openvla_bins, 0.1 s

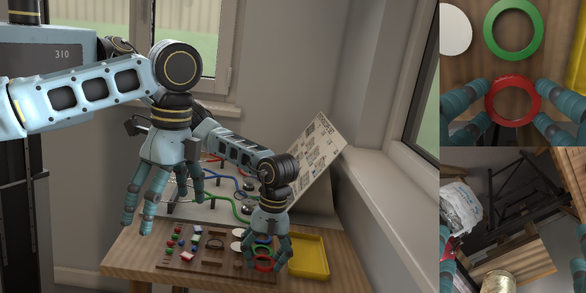R -85 94 579, -9 95 31, 54 -21 81, 112, tips 19 -66 131, 19 66 131, -19 66 131, -19 -66 131. L 101 258 834, -9 95 31, 99 11 -6, 40, tips 19 28 131, 19 -29 131, -19 -28 131, -19 28 131. Base. Camera 522, 9 -95 -31

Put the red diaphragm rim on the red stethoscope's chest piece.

128 128 128 128 128 128 255 128 128 128 128 128 128 128 128 128 128 128 128 128 128 128 128 128 128 58 128 128 128 128 128 128 128 128 128 128 128 128 128 128 128
